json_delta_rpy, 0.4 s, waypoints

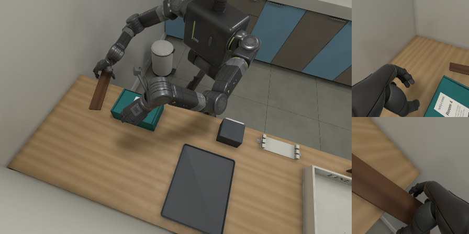R 509 -375 851, 1 -1 -100, 66 -75 1, 87, tips 15 -4 124, 24 97 126, 6 97 125, -10 40 66, -21 39 60. L 615 93 1117, -22 -38 -90, -97 14 18, 36, tips 15 -21 125, 23 -73 125, 6 -72 125, -10 -40 66, -21 -39 60. Base. Camera 790 457 1772, -38 -30 -87, -71 70 7

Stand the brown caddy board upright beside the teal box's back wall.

{"right": {"position": {"x": -0.2, "y": -0.1, "z": 0.4}, "grip": 0.65, "thumb": {"thumb_x": 0.1, "thumb_y": 13.9, "thumb_z": 0.1}, "index": {"index_x": 0.0, "index_y": -12.6, "index_z": 0.0}, "middle": {"middle_x": 0.0, "middle_y": -13.7, "middle_z": 0.0}, "ring": {"ring_x": 0.0, "ring_y": 0.1, "ring_z": 0.0}, "little": {"little_x": 0.3, "little_y": -0.1, "little_z": 0.0}}, "left": {"position": {"x": -0.1, "y": 0.0, "z": 0.0}, "grip": 0.37, "thumb": {"thumb_x": 0.1, "thumb_y": 0.2, "thumb_z": 0.0}, "middle": {"middle_x": 0.0, "middle_y": 0.7, "middle_z": 0.0}, "ring": {"ring_x": 0.0, "ring_y": 0.1, "ring_z": -0.1}, "little": {"little_x": 0.2, "little_y": 0.0, "little_z": 0.1}}, "base": {"forward": 0.0, "left": -0.1, "turn_left": 0.0}}
